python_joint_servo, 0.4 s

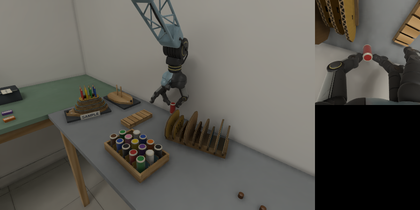R joints 5 61 10 67 -8 44 -97, 948 25 107, 15 6 -99, -20 98 3, 24, tips 0 -25 175, 30 106 171, 0 23 178, -30 108 170. Torso joints 583. Base. Camera 291 -358 477, 72 53 -45, 60 -80 2
arm.servo_j([0.087, 1.066, 0.182, 1.176, -0.139, 0.761, -1.686])
arm.gripper.move(0.024)
arm.move_thumb(0.000, -0.025, 0.175)
arm.move_index(0.030, 0.106, 0.171)
arm.move_middle(0.000, 0.023, 0.178)
arm.move_ring(-0.030, 0.108, 0.170)
torso.move(0.583)
base.move(0.000, 0.000, 0.000)

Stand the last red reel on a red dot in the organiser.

arm.servo_j([0.132, 0.879, 0.234, 1.464, -0.144, 0.682, -1.824])
arm.gripper.move(0.009)
arm.move_thumb(0.000, -0.018, 0.173)
arm.move_index(0.030, 0.096, 0.175)
arm.move_middle(0.000, 0.012, 0.175)
arm.move_ring(-0.030, 0.105, 0.172)
